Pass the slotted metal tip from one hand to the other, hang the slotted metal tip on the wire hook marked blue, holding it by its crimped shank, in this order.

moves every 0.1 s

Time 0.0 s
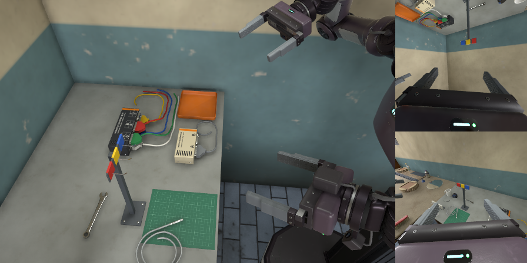C549 R537595408418537456452500588110e621620484 L533607322422528555440488421110e620640244

R502499500 L502499500
R502501500 L501501500
R501506500e500506500 L501506499e500506500
R501512499e500511501 L502512499e499513500
R502517500e500517501 L502517500e498518500
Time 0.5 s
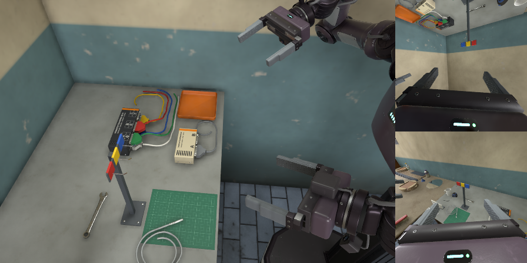C549 R537599408418537456452500588110e621623484 L533611322422528555440488421110e620643244

R502521500e500523499 L501521500e500522501
R501526500e500528497 L501525500e504526503
R501523500e501525498 L501523499e503524502
R502519500e500521500 L502520500e501520500
R502519500e500519500 L502519500e500519500
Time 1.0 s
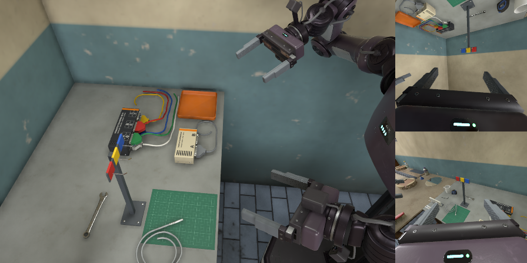C549 R537612408418537456452500588110e621636483 L533624322422528555440488421110e622655244

R502518500e500518501 L502518499e499519500
R501518500e500518501 L501518499e499519500
R501518500e500518501 L501518500e498518500
R502519499e500519500 L501519500e499519500
R502519500e500519500 L502519500e500519500
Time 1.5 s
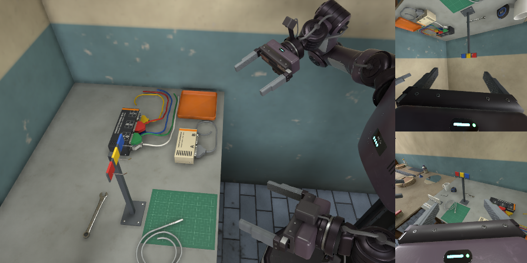C549 R537623408418537456452500588110e621647483 L533635322422528555440488421110e621666245

R501518500e500519500 L502518499e499519500
R501518500e500517501 L501517499e498519500
R502518500e500517501 L501518500e498518499
R502519500e500519500 L501520500e499520499
R501519500e500519500 L501519500e499520500
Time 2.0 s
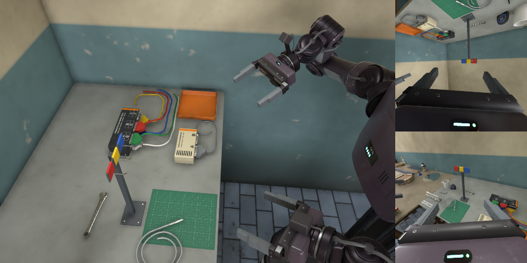C549 R537634408418537456452500588110e621658483 L533645322422528555440488421110e621677244

R501516500e500515501 L502516500e497517499
R502511500e499509503 L502511500e494512497
Re499503503 L501505499e495506497
hold
R501500499
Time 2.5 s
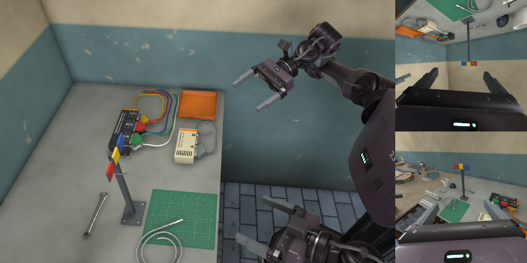C549 R537637408418537456452500588110e621662484 L533649322422528555440488421110e620682243

L502500500
hold
L501500500
L496505504500497498500
L491512509500494495500
L484519514500491492500
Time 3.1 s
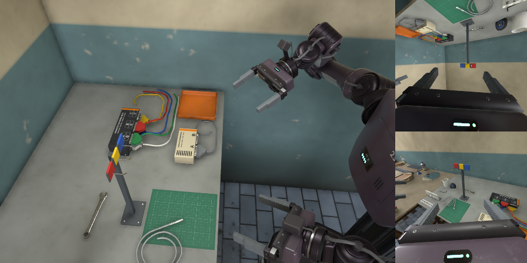C549 R537638408418537456452500588110e621662484 L531652324420531552443490418110e616680243

L479525518500488489500
L478528520500487488500e453487515
L478529521500487488488e453482517
L479530520500487487500e453477520
L480529519499487487477e453476523
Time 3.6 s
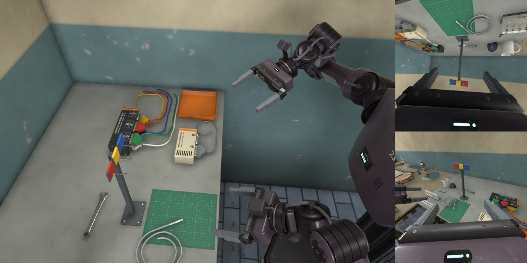C549 R537638408418537456452500588110e621662484 L519666333419547535461500408110e592671250

L480529519499487488500e457475527
L480530519500487488471e462474529
L480531518500487488500e466473531
L480531517500487488488e470473533
L481531516500487487500e474473535
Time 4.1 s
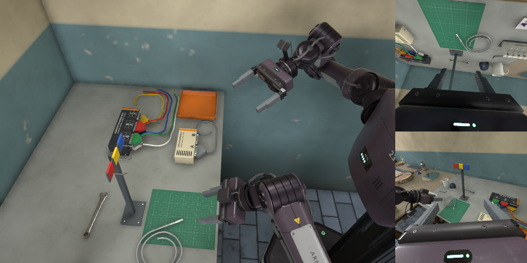C549 R537638408418537456452500588110e621662484 L505685345427567513489506401064e572656266

L482532516500487487489e477472536
L482532515500487488500e481474539
R502499499 L482532514500487488489e484478540
L483533512500487488500e488481544
L483535511500487488500e491485548
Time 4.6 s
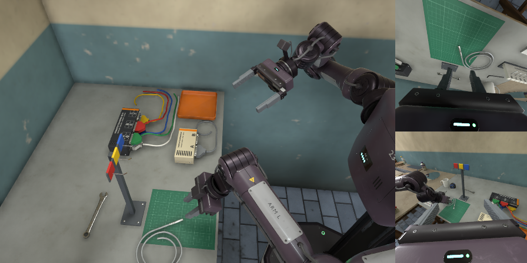C549 R537638408418537456452500588110e621662484 L494703353444583495516505401042e561643288

L484535509501487488500e495496549
L485535506501488488500e499504550
L489532503501490490500e503507549
L493523500500492493500e505507540
L499514498500496496500
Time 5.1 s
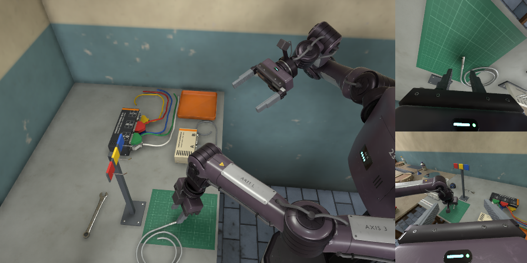C549 R537638408418537456452500588110e621662484 L486719356463592486536501407042e561643313

L501505498501499498500
L502500499
hold
hold
hold
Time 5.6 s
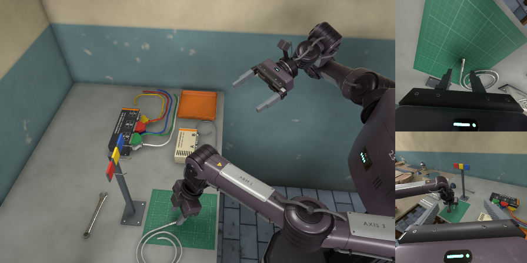C549 R537638408418537456452500588110e621662484 L485722355466593486538500408042e561643315

hold
L503499498
hold
hold
hold
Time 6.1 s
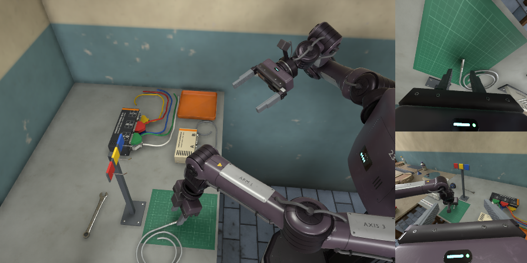C549 R537638408418537456452500588110e621662484 L486722355466593486538500408042e561644314

L502505498500500500480
L502511496
L501513496500499500500
L499512496
L498509497
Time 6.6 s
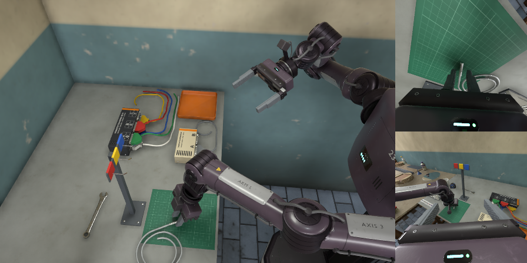C549 R537638408418537456452500588110e621662484 L485727354466593485539500408025e562646315

L499507497
L500505498
L500503498
hold
hold
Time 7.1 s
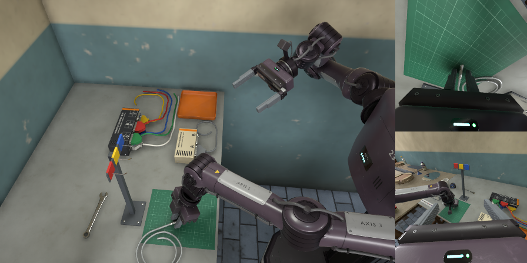C549 R537638408418537456452500588110e621662484 L484730354466593485539500408022e562648317

hold
L502500499500500501478
hold
L502500499500500500500
hold
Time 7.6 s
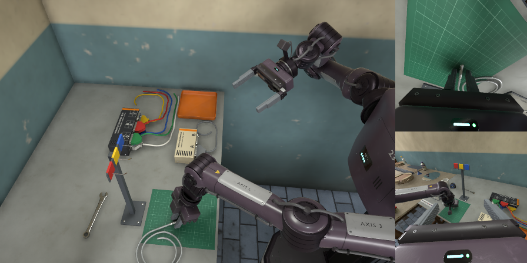C549 R537638408418537456452500588110e621662484 L484730354465593485539500408021e562648316

hold
hold
hold
hold
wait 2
R498503497500499501500 L502496498504498499500
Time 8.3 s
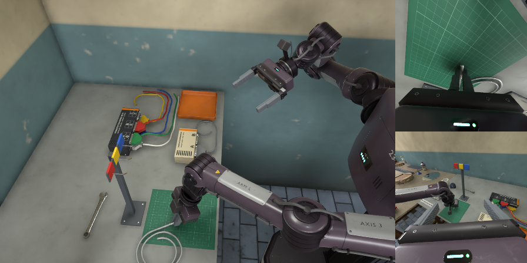C549 R537638408418537455452500588110e621662484 L484730354466593486539501408007e562648316

R495507494499498503485 L502490499508495497500
R492511492499497504500 L502484500512493496500
R490513492499497504471 L504481502514492496500
R489514491499497504500 L504479502515492495500
R489513490499496505460 L503479502516492495500
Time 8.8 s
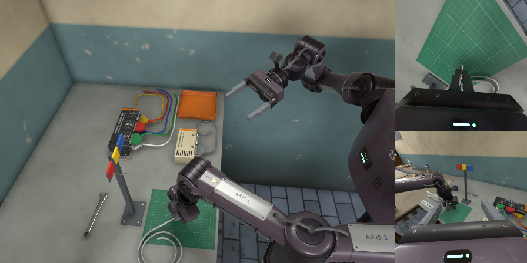C549 R531645404419530450447498585089e621674478 L485721355474596505553519417007e560645307

R488514490498496505470 L504479502516492495500
R488514490498496505470 L504479502516491495500
R488513490499496505500 L504479503516491495500
R488512490499497505484 L504479503516492495500
R489513490498497505500 L504478502516492495500
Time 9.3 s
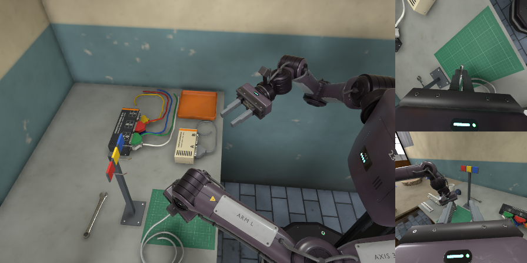C549 R524653399420521443441495581037e624687470 L486709357479593530567536436007e561645295

R489513489498496505484 L504478502516491495500
R488512488499496505500 L504478502515491495500
R488512488499496505500 L503478502515492495500
R488511489498496505500 L504478503516492495500
R488511488498496505500 L504478502516491495500
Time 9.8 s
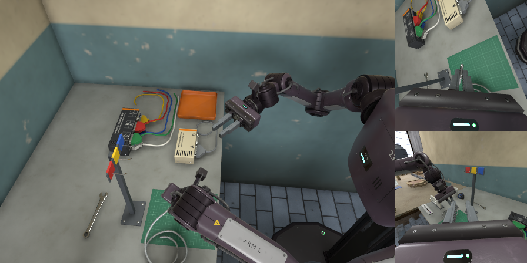C549 R516660393424512437436492576022e626694463 L487697359481582553580545460007e563649284

R488510487499496505500 L504478502516492495500
R488510487499496505500 L503477502516492495500
R487510487498497504500 L504477502516491495500
R487509487498497504500 L504477502516491496500
R488508486499496505500 L504477502516492496500
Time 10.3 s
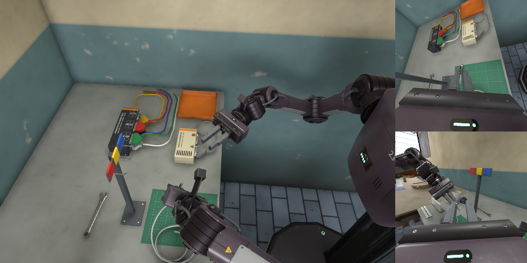C549 R508666386428504431431489572022e622698457 L489685360476565572589545488007e567656275

R487508486499496505500e487506487 L503476502516492495500
R487507486498496505500e486506486 L503477501516492495500
R487506485498496505500e485504487 L504477501516492495500
R487505485499497505500 L504476501516491495500
R488503484499497505500 L504476502516491495500
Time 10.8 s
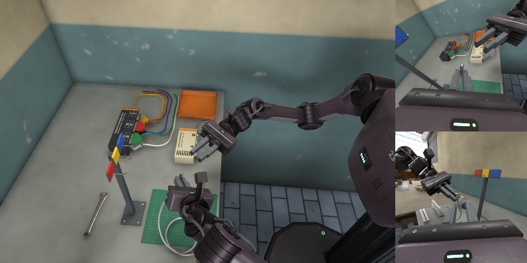C549 R500670377433495426427483567022e615700450 L490673361469544584592535516007e573665270

R488503484499496504500 L503477501516492496500
R488501484499496504500 L503477501515492496500
R488500483498496505500 L503481500512493496500
R488499483498496505500 L503487500509495497500
R491498486499497504500 L502493500505498499500
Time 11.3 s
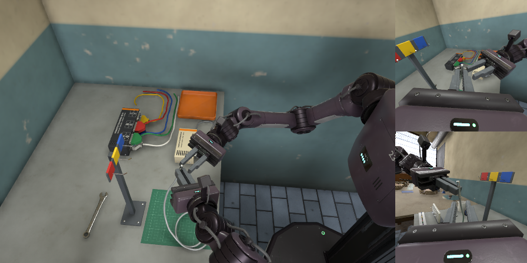C549 R493670368440487421424479562022e606700445 L491663361460527588591523534007e579674268

R495497490
R498498496500499501500
L502498501
hold
hold
hold
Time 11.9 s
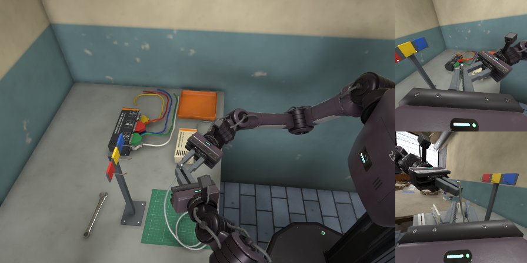C549 R492670366441486421424478561022e603699443 L491663362460526588591524534007e579674268

hold
R502499500
L501499501
hold
L501499500
R502499500
hold
R500498498
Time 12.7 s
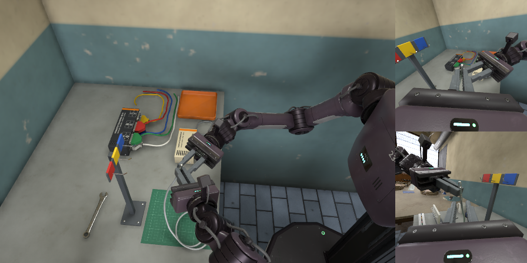C549 R492670366441486421424478561022e604699443 L491663362461526588591524534007e579674268

R498497496
R497496492
R495495489
R494495490
R496496492
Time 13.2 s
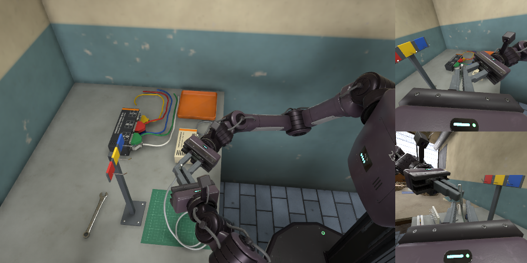C549 R489668361441486420424478561022e600698441 L491663362460526588591524534007e579674268

R498497495499501500500
hold
R502500500500500500500
hold
R501499500500500500478
hold
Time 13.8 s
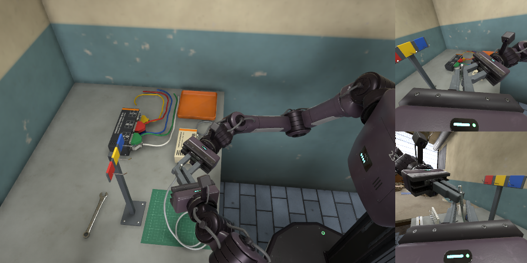C549 R489668360440486421424478561022e599698440 L491663362460526588591524534007e579674268

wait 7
R502499500
hold
hold
L501499501500500500517
hold
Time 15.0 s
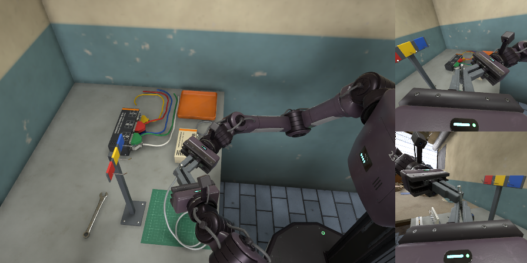C549 R488668361440486421424479562007e599698440 L491663362461527588591523534007e579674268

hold
hold
hold
hold
hold
hold
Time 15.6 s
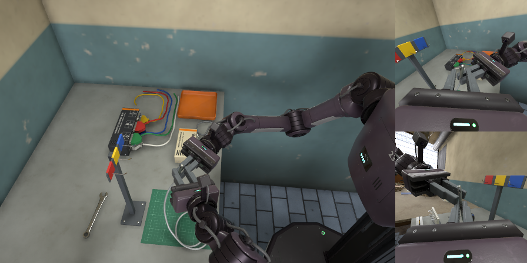C549 R489668360441486421424478561007e599698440 L491663362461527588591523534024e579674268

L503498495
L507496487
R500498501500502499500 L512493478e509497483
R499496502500505497500e500503493 L515490469
R496493503500509495500 L517489464
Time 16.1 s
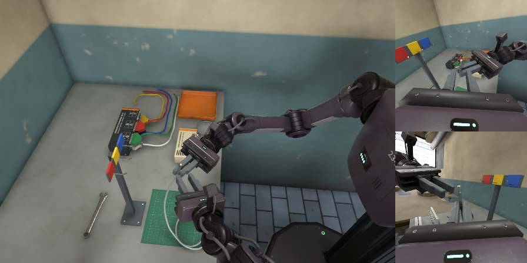C549 R488667361438487422425480563007e600699439 L494661355460527588591524534024e583673261

R493491504501513493500 L518489464
R492490505501515491500 L515490469
R491490507500516491500 L511492477
R491490508500516491500 L508495487
R491491507501516491500 L504498495
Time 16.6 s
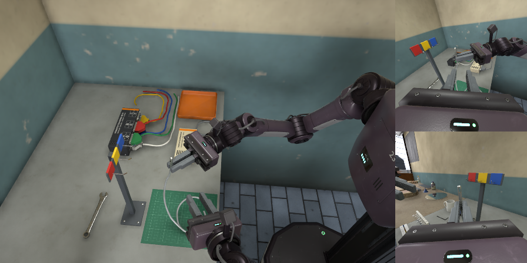C549 R483662364418500443443490582007e600701433 L502656338460526588591523534024e591671251

R490491507501516490500
R490492508500516490500e483491495 L501499501
R491492508500516491500e480486502
R491493508501516491500e477482503
R491494508501516491500e474479502
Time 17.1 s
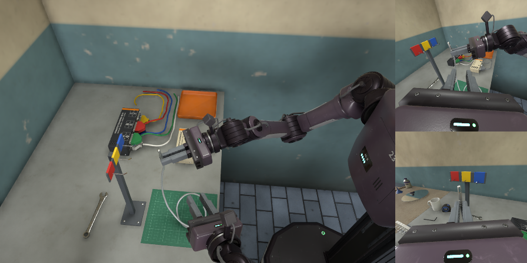C549 R477658367406517470469497595007e591695431 L502656337461527588591523534024e591671251

R490494508500516491500e472475502
R489495508500516491500
R489496508501516491500
R490497507501516491500
R490498507500516491500
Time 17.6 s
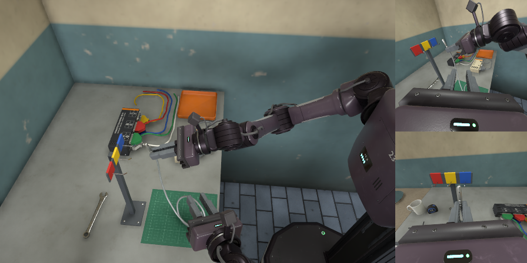C549 R470657371406533500499498600007e576681430 L502656337461527588591523534024e591671251

R492499506500514492500
R495499505501509494500
R497499503500505496500
hold
hold
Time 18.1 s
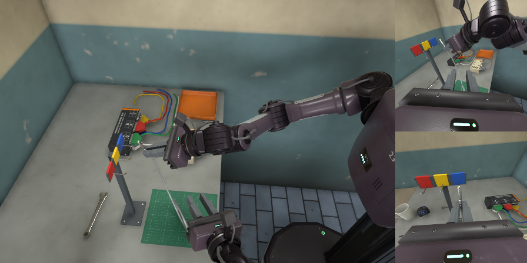C549 R467657373411543515515497599007e570673425 L502656337461526588591523534024e591671251

hold
hold
hold
R499500502
R496501503
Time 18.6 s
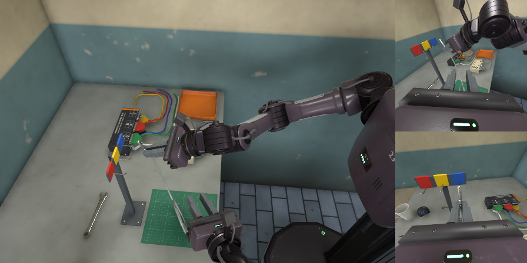C549 R466657373411542515515497599007e570673425 L502656337461526588591523534024e591671251

R496502502
R498502502
R499501502
R499501502
R498501501
